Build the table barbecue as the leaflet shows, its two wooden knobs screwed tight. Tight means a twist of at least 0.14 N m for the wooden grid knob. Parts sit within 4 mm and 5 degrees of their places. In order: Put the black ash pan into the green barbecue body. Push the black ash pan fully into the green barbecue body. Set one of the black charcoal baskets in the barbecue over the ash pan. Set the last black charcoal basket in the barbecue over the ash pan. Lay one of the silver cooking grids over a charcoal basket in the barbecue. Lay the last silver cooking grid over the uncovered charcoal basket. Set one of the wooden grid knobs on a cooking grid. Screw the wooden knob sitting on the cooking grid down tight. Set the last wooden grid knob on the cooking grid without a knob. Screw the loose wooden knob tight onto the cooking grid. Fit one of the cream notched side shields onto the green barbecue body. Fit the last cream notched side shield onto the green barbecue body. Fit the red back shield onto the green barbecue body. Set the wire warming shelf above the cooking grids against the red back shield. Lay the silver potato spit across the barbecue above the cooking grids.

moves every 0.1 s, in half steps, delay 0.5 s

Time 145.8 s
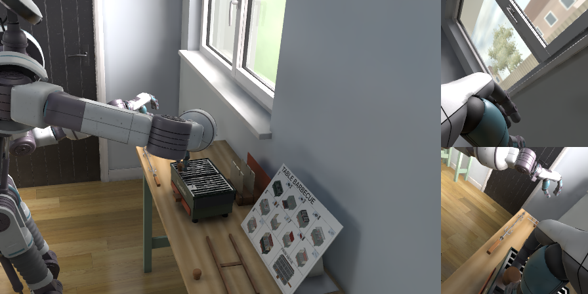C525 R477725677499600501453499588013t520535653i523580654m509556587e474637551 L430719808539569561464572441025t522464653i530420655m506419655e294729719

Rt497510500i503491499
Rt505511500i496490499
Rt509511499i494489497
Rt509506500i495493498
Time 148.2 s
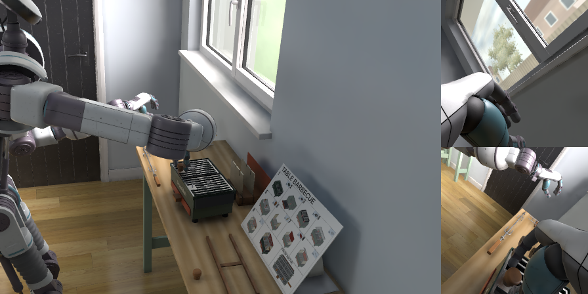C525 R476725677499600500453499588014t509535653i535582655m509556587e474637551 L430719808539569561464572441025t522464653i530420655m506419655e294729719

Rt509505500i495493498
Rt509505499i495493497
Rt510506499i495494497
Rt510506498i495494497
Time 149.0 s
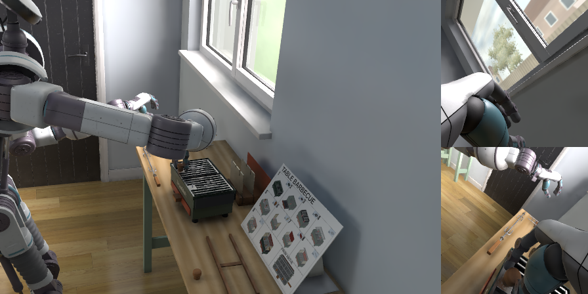C525 R476724677499600500453499588002t506543654i537574655m509556587e474637551 L430719808539569561464572441025t522464653i530420655m506419655e294729719

Rt500498500i500503500
Rt499496500i502505500
Rt498498500i503503500
Rt495500500i505500500
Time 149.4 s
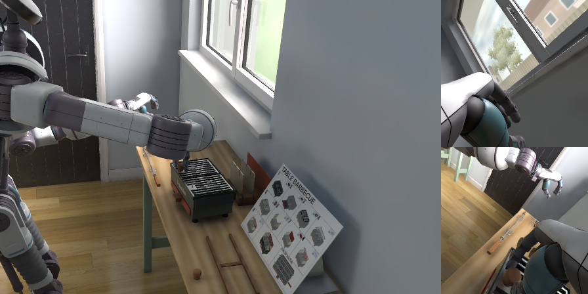C525 R477725677499600500453499588007t510540653i533578654m509556587e474637551 L430719808539569561464572441025t522464653i530420655m506419655e294729719

Rt493504500i508496500
Rt492507500i508494500
Rt496507500i505493500
Rt502508500i499492499
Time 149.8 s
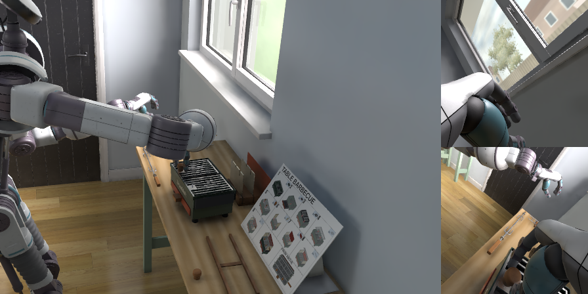C525 R476725677499600500453499588012t511537653i532581655m509556587e474637551 L430719808539569561464572441025t522464653i530420655m506419655e294729719

Rt507510499i494490498
Rt509510499i493490497
Rt509506500i495493498
Rt509505500
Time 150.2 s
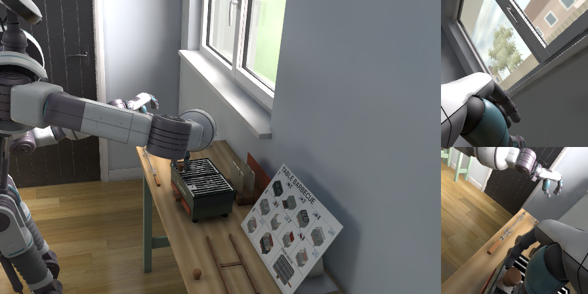C525 R476725677499600500453499588009t503539653i541579655m509556587e474637551 L430719808539569561464572441025t522464653i530420655m506419655e294729719

hold
hold
Ri496493498
Rt508506500
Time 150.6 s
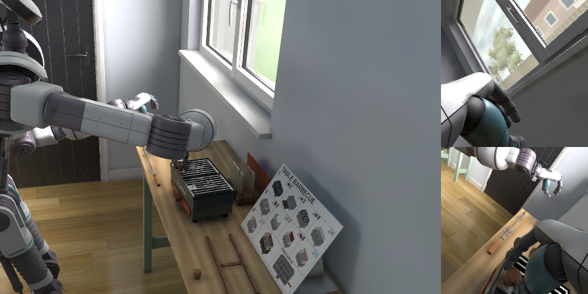C525 R476725677499600500453499588000t504545653i540573655m509556587e474637551 L430719808539569561464572441025t522464653i530420655m506419655e294729719

hold
hold
hold
Rt505508498i498492497
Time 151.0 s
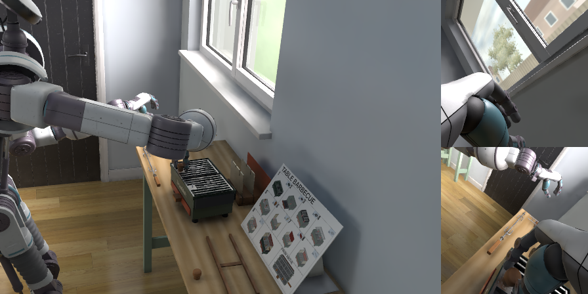C525 R476724677499600500453499588001t506544653i539574655m509556587e474637551 L430719808539569561464572441025t522464653i530420655m506419655e294729719

Rt500503499i501498498
Rt496498500i503502500
Rt497497500i502504500
Rt503494500i497506500
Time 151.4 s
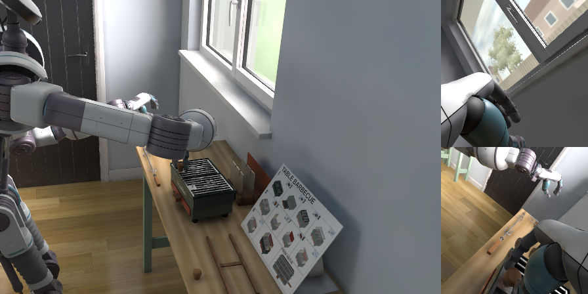C525 R476724677499600500453499588002t506543654i538575655m509556587e474637551 L430719808539569561464572441025t522464653i530420655m506419655e294729719

Rt510492500i490508500
Rt516492500i486507500
Rt499500500i501500500
Rt500500501i499500500m500499502
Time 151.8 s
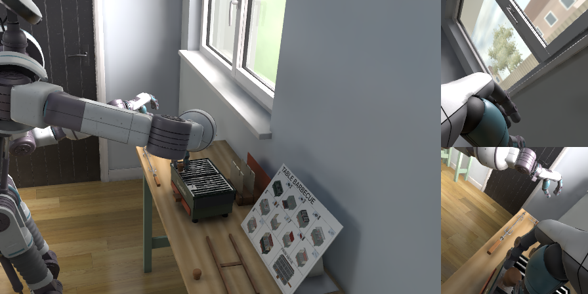C525 R476725677499600500453499588003t504543653i539575654m509556587e474637551 L430719808539569561464572441025t522464653i530420655m506419655e294729719

Rt507497500i495501501m500499505
Rm500499505
Rt507497499i495501500
Ri497500499
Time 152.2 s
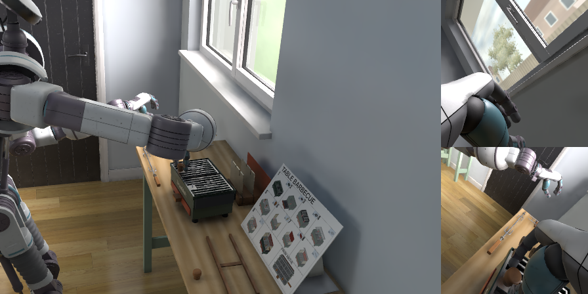C525 R476725677499600500453499588015t513535653i530584655m509556587e474637551 L430719808539569561464572441025t522464653i530420655m506419655e294729719

hold
R496502498502500499500t500498500i498501500
R495502496502500496500
R496502498
